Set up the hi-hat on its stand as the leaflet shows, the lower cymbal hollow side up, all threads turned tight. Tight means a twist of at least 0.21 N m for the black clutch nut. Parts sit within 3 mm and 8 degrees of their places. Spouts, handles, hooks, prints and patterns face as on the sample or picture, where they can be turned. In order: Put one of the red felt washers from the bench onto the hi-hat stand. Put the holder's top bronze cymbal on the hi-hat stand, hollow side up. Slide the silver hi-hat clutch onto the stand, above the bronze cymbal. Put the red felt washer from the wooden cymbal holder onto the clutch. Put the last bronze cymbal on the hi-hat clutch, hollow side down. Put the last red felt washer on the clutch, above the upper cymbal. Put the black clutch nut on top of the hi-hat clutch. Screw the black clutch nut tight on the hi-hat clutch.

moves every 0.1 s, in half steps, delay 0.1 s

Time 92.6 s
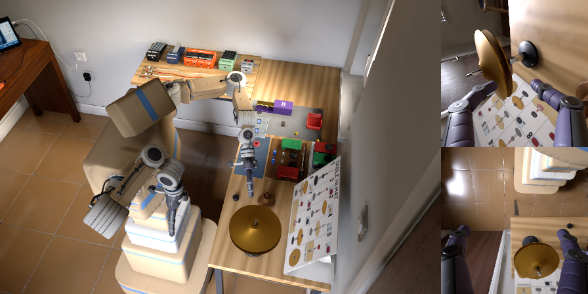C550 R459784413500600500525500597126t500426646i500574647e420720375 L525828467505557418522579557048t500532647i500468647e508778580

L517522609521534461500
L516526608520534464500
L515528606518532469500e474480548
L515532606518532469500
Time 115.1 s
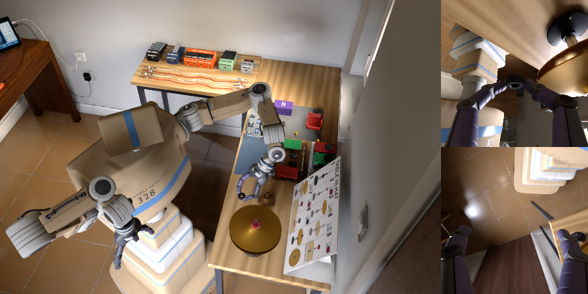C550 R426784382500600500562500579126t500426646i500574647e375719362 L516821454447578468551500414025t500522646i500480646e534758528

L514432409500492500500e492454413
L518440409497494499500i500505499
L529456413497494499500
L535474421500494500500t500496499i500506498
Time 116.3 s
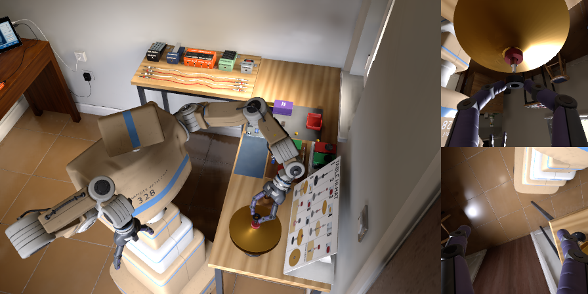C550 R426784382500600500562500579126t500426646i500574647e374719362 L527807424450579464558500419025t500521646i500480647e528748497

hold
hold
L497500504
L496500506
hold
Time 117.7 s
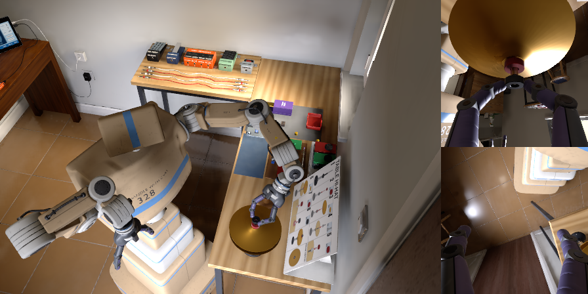C550 R426784382500600500562500579126t500426646i500574647e374719362 L527813424449578464558500419025t500521646i500480647e530752499

hold
L497500504
L499504503
L499508503
L498508501
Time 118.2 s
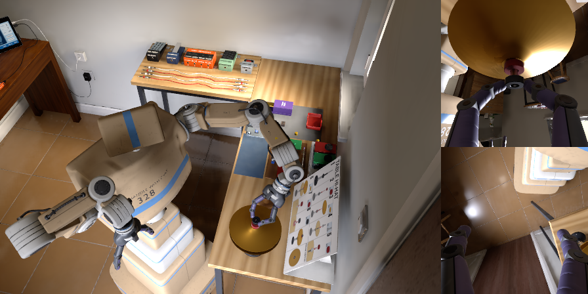C550 R426784382500600500562500579126t500426646i500574647e374719362 L528814424449578464558500419025t500521646i500480647e530753499

L496508502
L496510502i500505498
L497510504t500496499i500506498
Lt500497499i500505498
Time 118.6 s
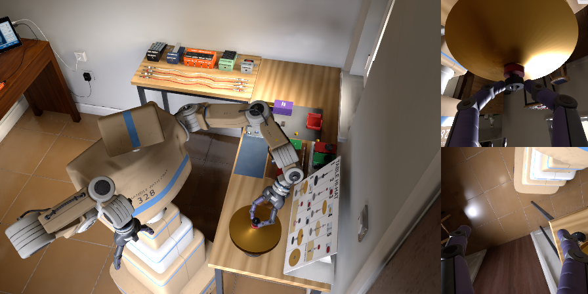C550 R426784382500600500562500579126t500426646i500574647e374719362 L527816424449578464558500419025t500521646i500480647e531754499

Li500504499
hold
hold
Lt500499499i500502499
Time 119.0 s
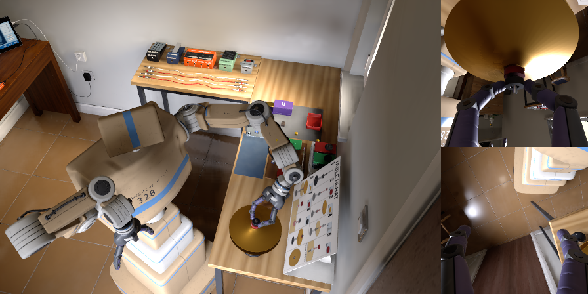C550 R426784382500600500562500579126t500426646i500574647e374719362 L527816425449578464558500419027t500522646i500479647e531754499

Lt500501500i500501500
Lt500502500i500498500
Lt500504500i500496500
Lt500508500i500491500
Lt500506501
Li500495500
Lt500501500
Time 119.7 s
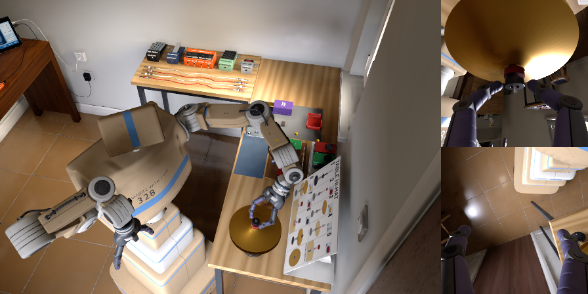C550 R426784382500600500562500579126t500426646i500574647e374719362 L528816425449578464558500419042t500529646i500471647e531754499

R506500508501496497500t500512500i500488500 L496496502502504495500
R521502516504490494500e505498502 L496496500504508485500
R542508528507482488500t500511500i500489500e511502499 L495494498507516472500
R562512541510474480500t500507499i500490499e521510488 L495494498510524462500
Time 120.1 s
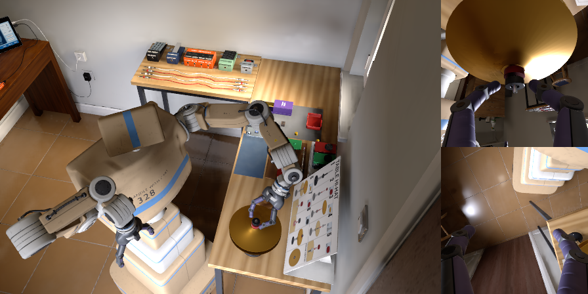C550 R429785384503600502558497582110t500436646i500563647e376719362 L527816424454582467555497416042t500530646i500471647e528750496

R574518547512470474500t500506500i500491500e536524474 L494494496515530453500
R582520550513466472500t500505500i500496500 L492494497520536448500
R585524548513464467500t500501500i500499500 L492496497521536452500
R588528549511464463500t500505501i500485500 L492498497521534456500
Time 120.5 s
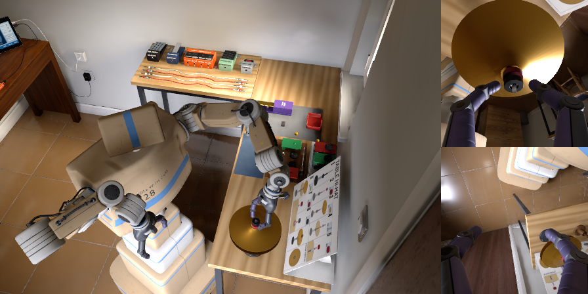C550 R446789394518598512536482591095t500443646i500555647e384724357 L527816424479597485532493405042t500530646i500471647e518739485

R589530546509464463500t500501500i500498500 L493500499518528465500
R587532542507464463500t500501500i500497500 L494500501514520478500
R591536541505464460500t500501499i500506499e549542477 L497500504509512487500
R588540535504466458500e545548478
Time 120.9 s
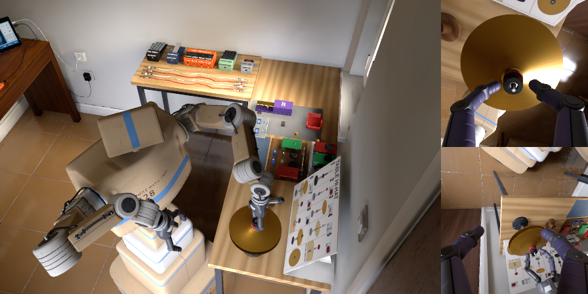C550 R465796403537589525505471596088t500445647i500550647e395731353 L527816423499600499513500401042t500530646i500471647e509736477

R588544531502466457500i500503500
R588548526500468453500 L497498504500500500500
R587548520497470453500
R588552517496470451500
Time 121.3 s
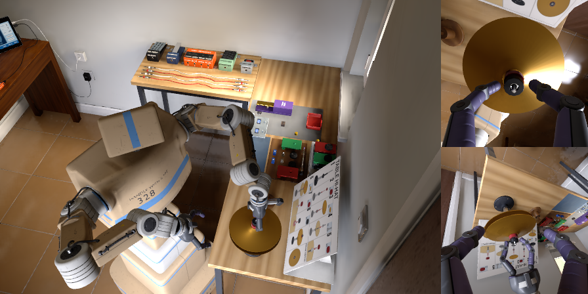C550 R485806409555575537473474593090t500447646i500553647e405745348 L527816424500600500512500401042t500530646i500471647e508736477

R589554515494472450500
R587554511493474448500
R582546514494480454500e540590501
R571534519495488467500
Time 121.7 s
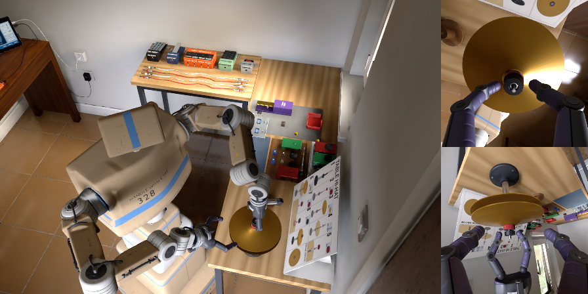C550 R506817412570553548447493584090t500447646i500553647e414764346 L527816423500600500512500401042t500530646i500471647e508736477

R562524528495494480500
R557520535497498490500
R550516536
R538512528
